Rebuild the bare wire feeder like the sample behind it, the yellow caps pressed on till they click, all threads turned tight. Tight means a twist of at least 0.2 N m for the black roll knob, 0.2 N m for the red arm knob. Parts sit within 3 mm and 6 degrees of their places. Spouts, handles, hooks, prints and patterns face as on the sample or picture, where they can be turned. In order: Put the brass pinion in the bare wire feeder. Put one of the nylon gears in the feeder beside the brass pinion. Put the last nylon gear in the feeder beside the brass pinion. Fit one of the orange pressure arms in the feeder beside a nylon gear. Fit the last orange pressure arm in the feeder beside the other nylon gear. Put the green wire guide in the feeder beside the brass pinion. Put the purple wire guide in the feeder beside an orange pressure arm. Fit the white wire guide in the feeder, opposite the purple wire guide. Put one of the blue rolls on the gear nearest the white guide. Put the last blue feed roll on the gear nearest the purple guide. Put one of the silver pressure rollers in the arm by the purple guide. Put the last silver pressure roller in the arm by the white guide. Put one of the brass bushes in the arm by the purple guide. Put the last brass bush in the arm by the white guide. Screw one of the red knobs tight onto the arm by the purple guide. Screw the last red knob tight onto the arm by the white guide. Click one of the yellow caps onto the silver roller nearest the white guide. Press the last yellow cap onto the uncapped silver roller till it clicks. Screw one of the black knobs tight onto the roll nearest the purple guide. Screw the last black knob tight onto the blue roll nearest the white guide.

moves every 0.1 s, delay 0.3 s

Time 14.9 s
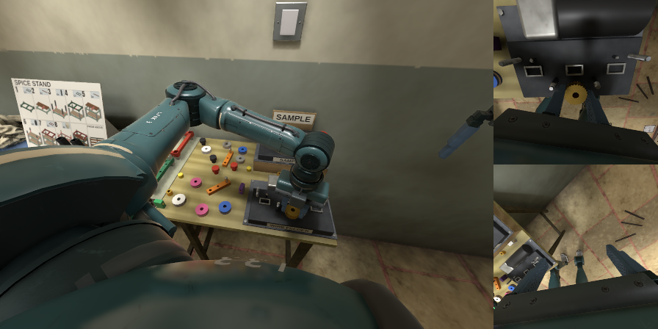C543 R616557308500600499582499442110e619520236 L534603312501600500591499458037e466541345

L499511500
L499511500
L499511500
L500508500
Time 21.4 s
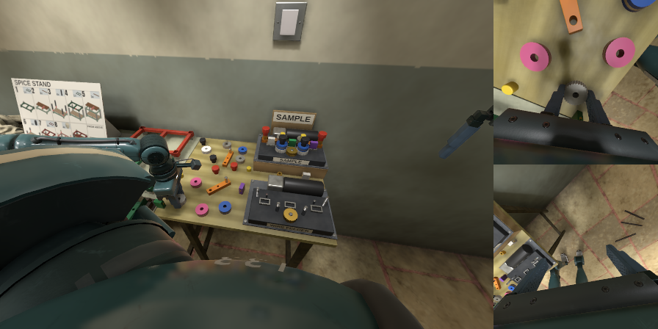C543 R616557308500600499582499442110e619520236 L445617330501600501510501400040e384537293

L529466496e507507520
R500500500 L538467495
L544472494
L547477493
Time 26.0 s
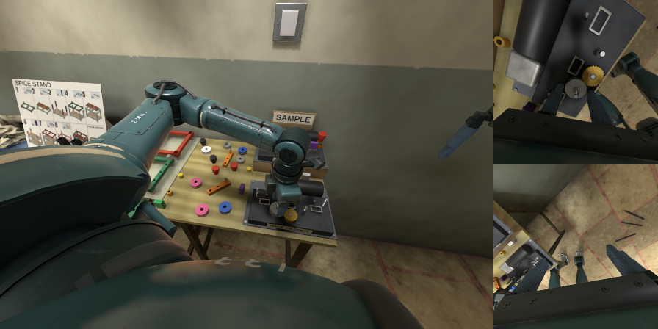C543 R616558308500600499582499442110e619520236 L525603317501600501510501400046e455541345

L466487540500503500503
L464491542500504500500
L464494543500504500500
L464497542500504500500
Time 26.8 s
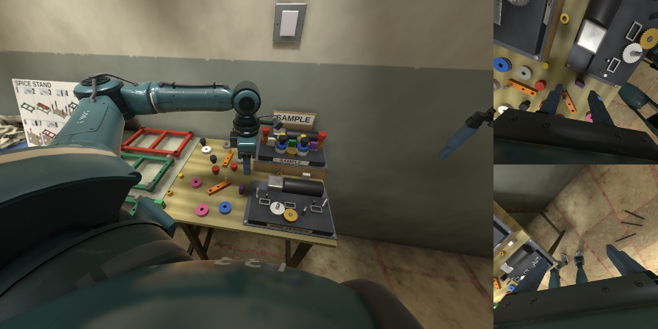C543 R616558308500600499582499442110e619520236 L499591347501600500500500400053e426537339

L464505543501504500500
L465506542501505500500
L464508542500505500500
L464510541500504501500
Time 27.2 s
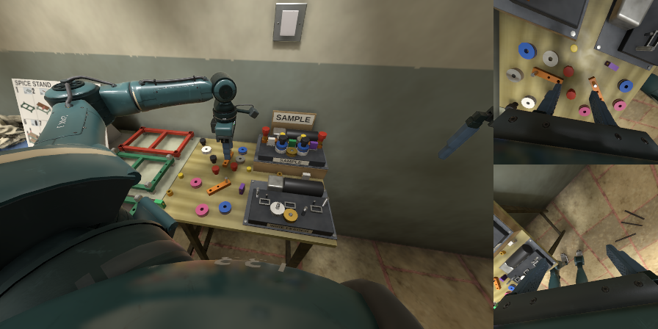C543 R616557308500600499582499442110e619520236 L484592365501600501494501400054e416537333

L465513541501503501500
L467517539501504500500
L470520535
L477523527501502500500e507504505
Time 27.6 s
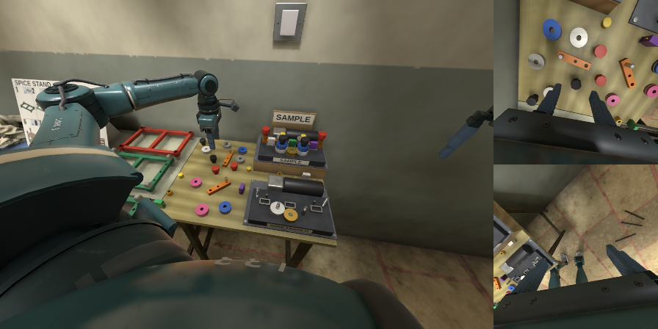C543 R616557308500600499582499442110e619520236 L469595382500600500488500401054e413538332

L485524518501502501500e507501505
L493520509e505503502
L498515504
L500511501
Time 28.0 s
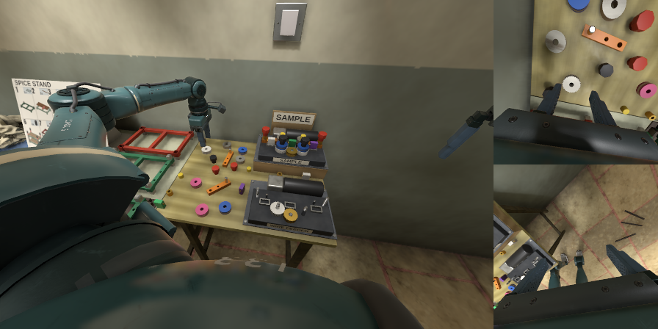C543 R616557308500600499582499442110e619520236 L457604396501600500484500401054e415540333

L501507500
hold
L500501500
hold
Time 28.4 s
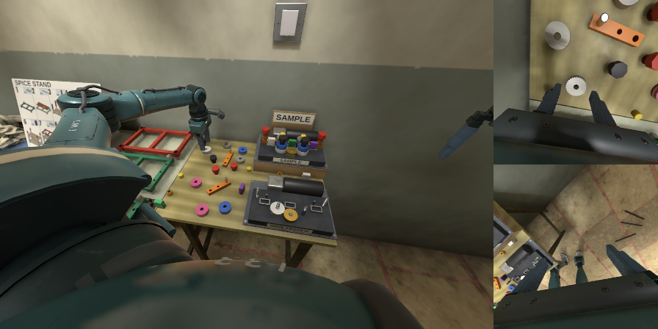C543 R616557308500600499582499442110e619520236 L456610397500600501483501401054e417541334

hold
L500506499
L500511499
L500514499
L500512500
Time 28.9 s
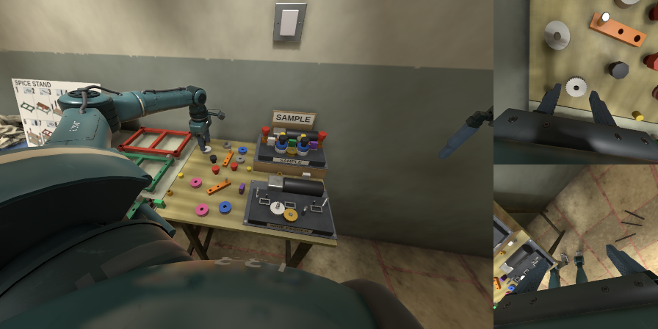C543 R616557308500600499582499442110e619520236 L456611398500600501483501401054e417542334

L500510500
L500506500
L500503500
hold
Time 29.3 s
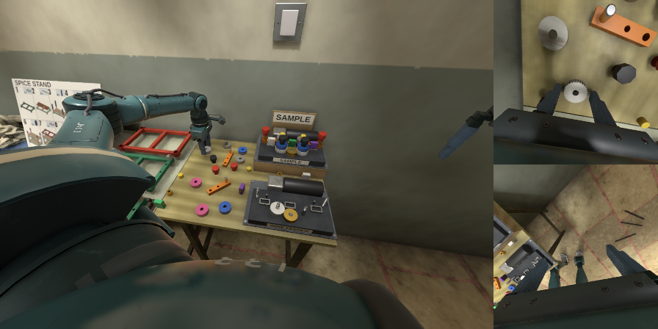C543 R616557308500600499582499442110e619520236 L456616397500600501483501401054e418543334

hold
L500500500500500500482
hold
hold
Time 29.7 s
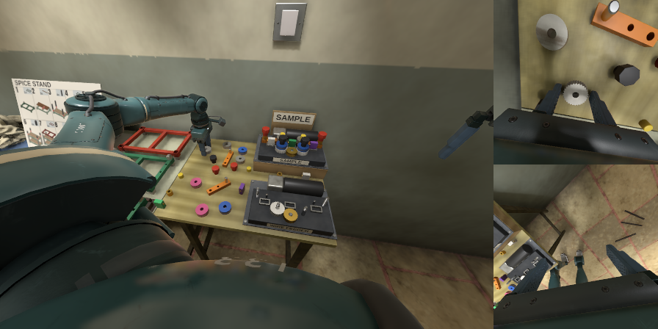C543 R616557308500600499582499442110e619520236 L456617397500600501483501401054e418544335

hold
hold
hold
L500491499500500499507
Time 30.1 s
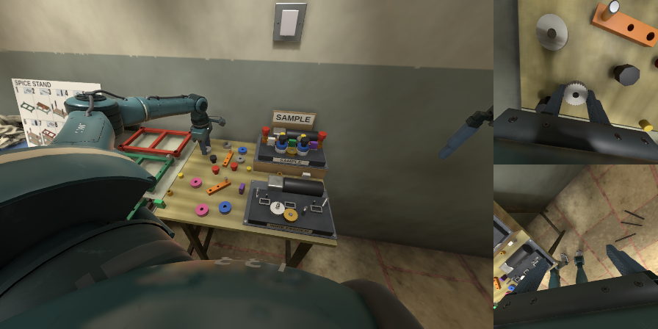C543 R616557308500600499582499442110e619520236 L456617397500600501483501401040e418544335

L502481498
L508471493
L516466486
L524465477
L530469471
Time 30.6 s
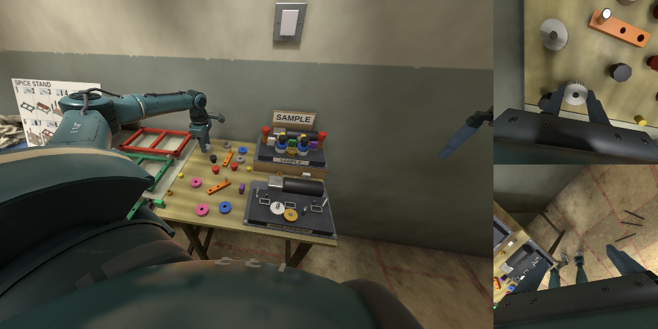C543 R616557308500600499582499442110e619520236 L457612397501600501483501401040e417543334

Re500500500 L535473467e500491500
L536478466e503491502
L537481465
L538484464
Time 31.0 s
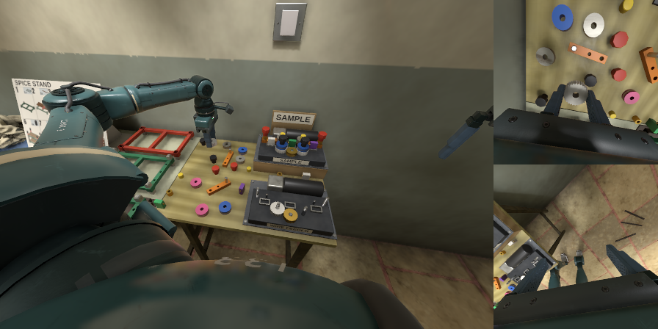C543 R616557308500600499582499442110e619520236 L467598386501600502483502401040e414540332

L539486463
L539488462499500500500
L540490463
L540491463e525493512
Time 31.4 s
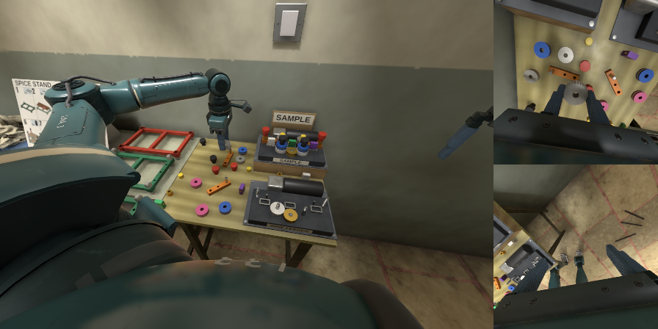C543 R616558308500600499582499442110e619520236 L483591371501600502483502401040e416537334

L540493462e527492512
L539494462e531495512
L540496462e535495512
L539497462e537494510
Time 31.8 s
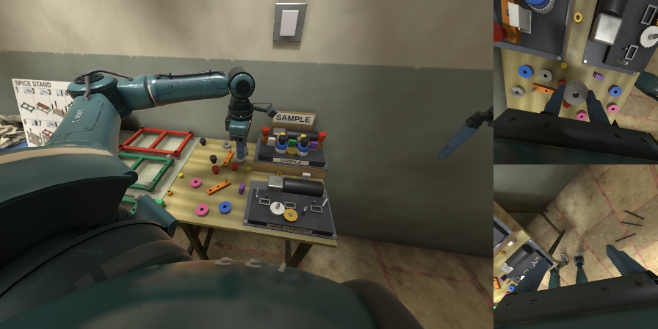C543 R616558308500600499582499442110e619520236 L499586356500600501483501401040e424535338

L539499462
L539500463
L540501463
L540505462
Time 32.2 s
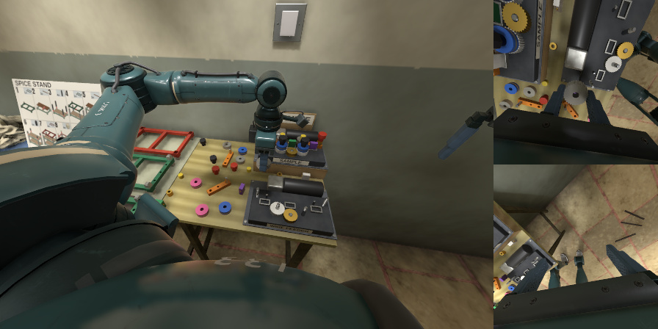C543 R616557308500600499582499442110e619519236 L516584339501600501483501401040e439532343

L539509464
L535513467e544502497
L527517474
L518519482
